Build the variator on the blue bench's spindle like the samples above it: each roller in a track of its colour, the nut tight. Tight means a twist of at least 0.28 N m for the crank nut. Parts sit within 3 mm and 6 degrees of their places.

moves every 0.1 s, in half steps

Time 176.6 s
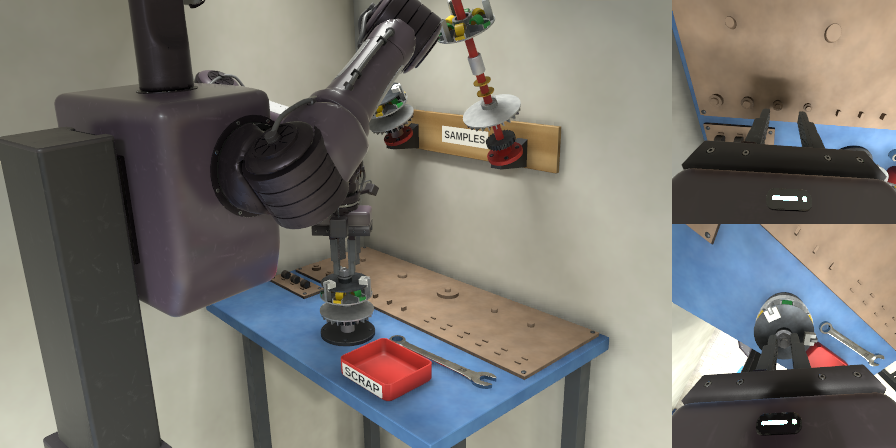C518 R499621548500600500596500473018e523507489 L501638607500600500561500421040e437537582

R499500496500606500500
R499500496500606500500e520532503
R499500496500606500500
R499500496500604500500
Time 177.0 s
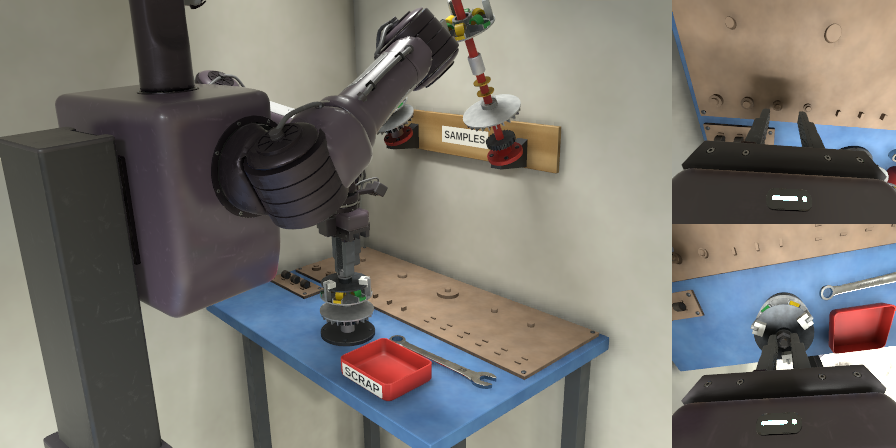C518 R499621548500600500548500412018e528514489 L501638607500600500561500421040e436537582

R499500496499604501500
R499500496499606501500e516532502
R499500496500606500500
R499500496500606500500
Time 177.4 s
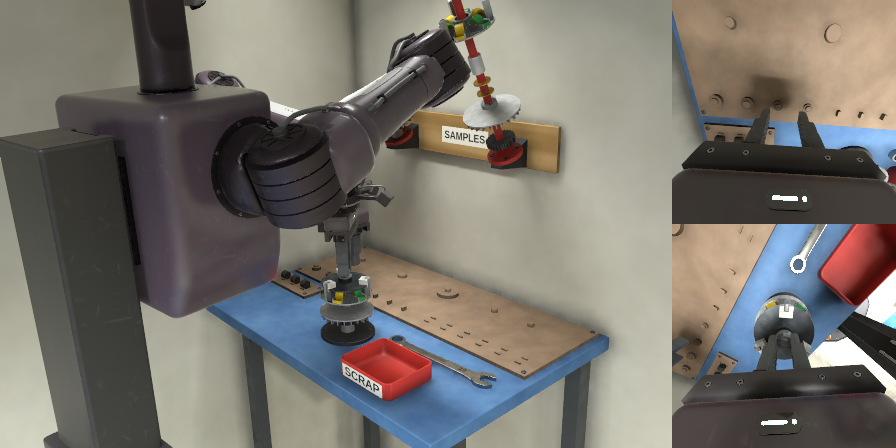C518 R499621548500600500471500404018e532520488 L501638607500600500561500421040e436537582

R499500496500606500500
R499500496501604501500e511528500
R499500496501604501500e501508501
R499500496500602500500
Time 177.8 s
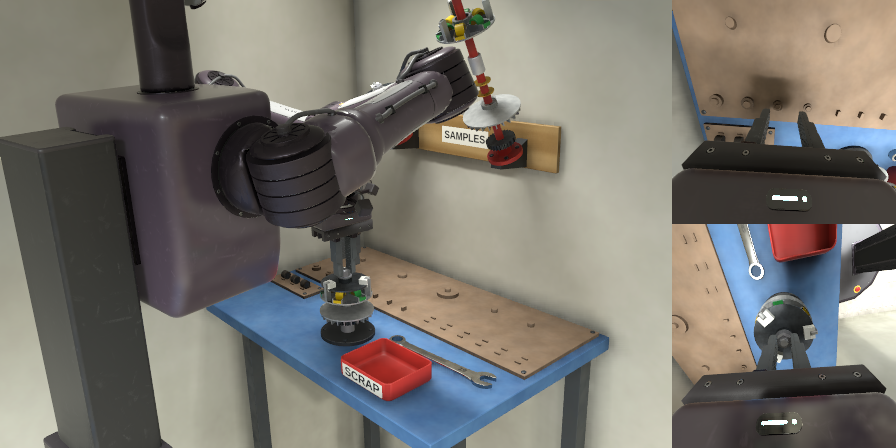C518 R499621548500600500411500454018e535525488 L501638607500600500561500421040e436537582

R499500496500580500500e500508503
R499500496500556500500e494492503
R499500496500542500500
R499500496501536501500
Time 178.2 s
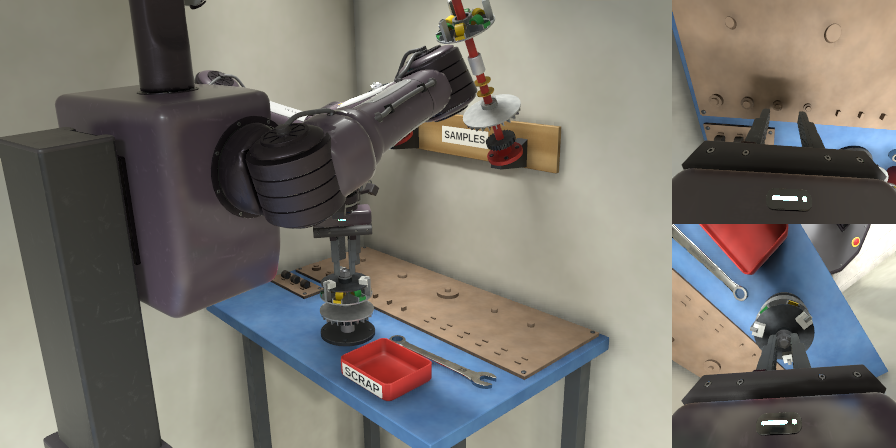C518 R499621548501600500400501500018e535525488 L501638607500600500561500421040e436537582

R500500497500532503500
R500500497499530501500
R500500497500528500500
R499500499501522499500e497500503
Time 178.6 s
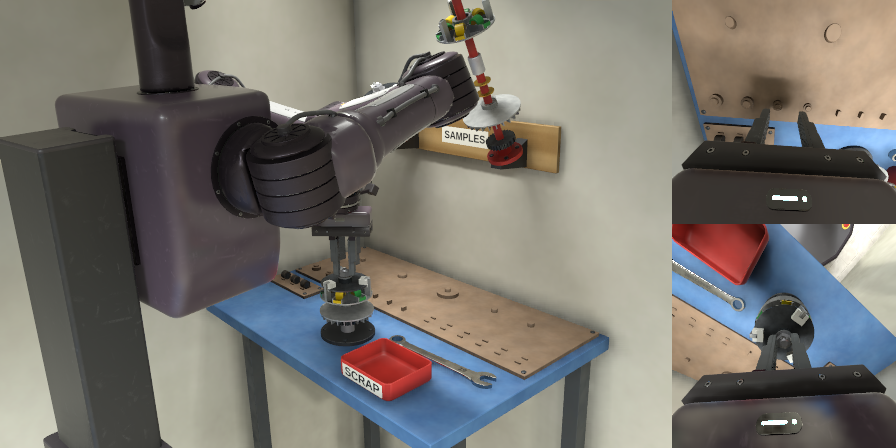C518 R498621548500600500402500521019e536527488 L501638607500600500561500421040e436537582

R500500497500514500500
hold
hold
R500500497501502501510
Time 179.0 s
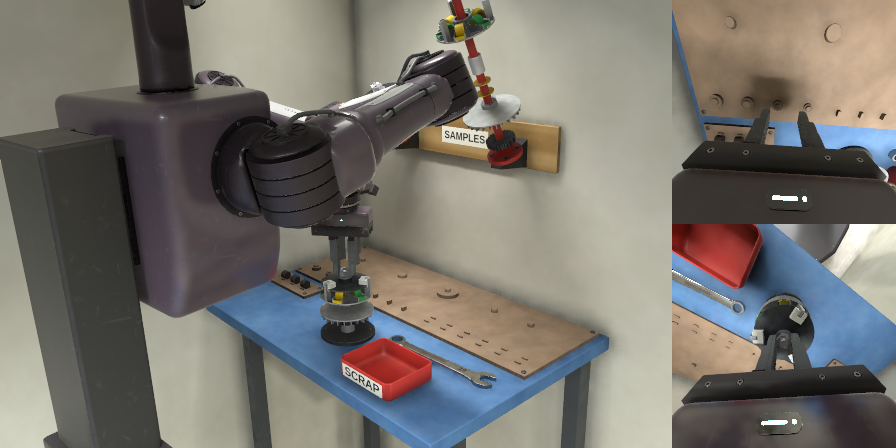C518 R498621548500600500403500526020e535527488 L501638607500600500561500421040e437537582

hold
hold
hold
R500496497
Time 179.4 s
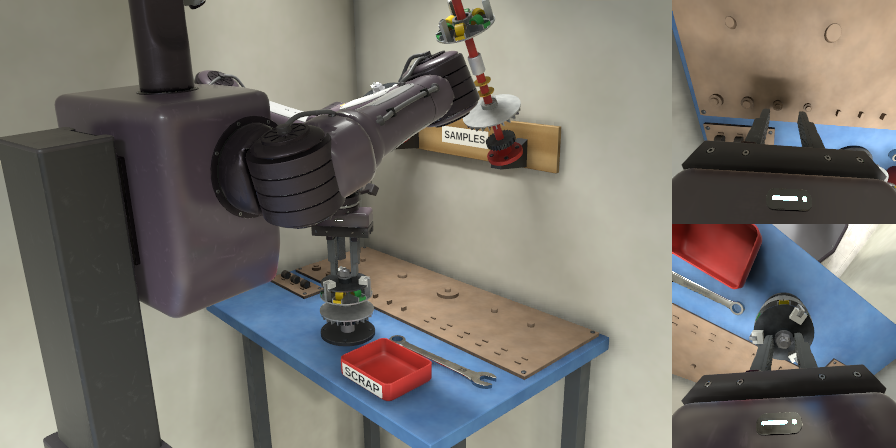C518 R499621548499600500404499526030e536527488 L501638607500600500561500421040e437537582

R500486497
R501474496501498499500
R517456486501488499500e500456483
R538446476500476500500e510442465
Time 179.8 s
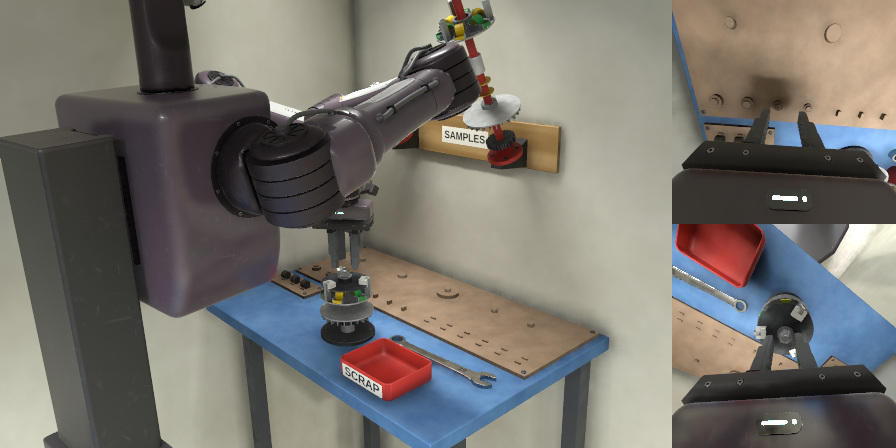C518 R500616547500600500403500523030e536522486 L501638607500600500561500421040e436537582

R570470460500462500500e530460448
R594504447499454501530
R604516440499462501500
R598512443500476500500
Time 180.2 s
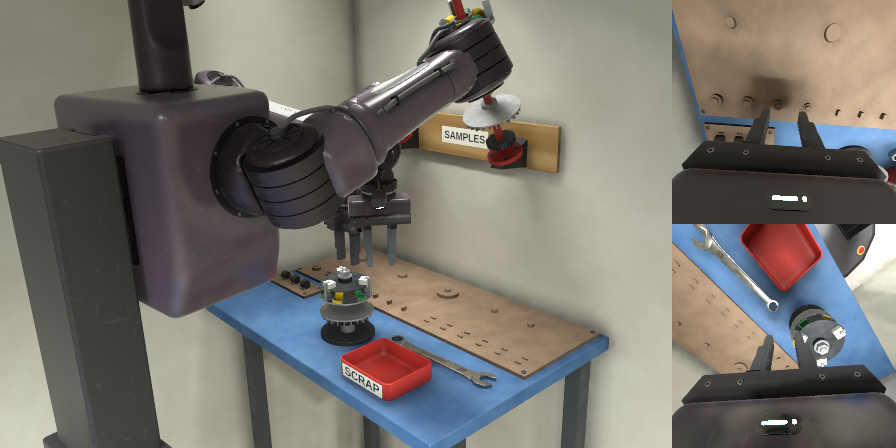C518 R519614537499600500400499494030e545517472 L501638606500600500561500421040e437537582

R580518453501486499500e529500449
R560524464500492500500
R531518478499496499500
hold
